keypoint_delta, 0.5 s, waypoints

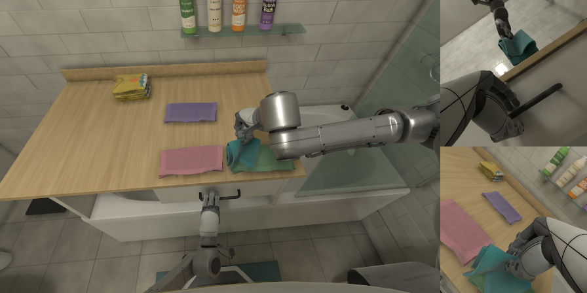R 75 491 412, 0 100 0, -34 0 94, 5, tips 17 41 134, 25 61 135, 7 63 136, -11 56 132. L -23 757 323, 2 40 92, -1 92 -40, 28, tips 15 -28 134, 25 -72 135, 7 -72 135, -11 -74 132. Base. Head -5 52. Camera 1515, 0 79 61, 100 0 0

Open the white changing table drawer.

R500500500498500505502500496t501514496i498492497m499495498r500500499 L500500500500489505500511495t501495500i500508500m500508500r500510500 B500500500
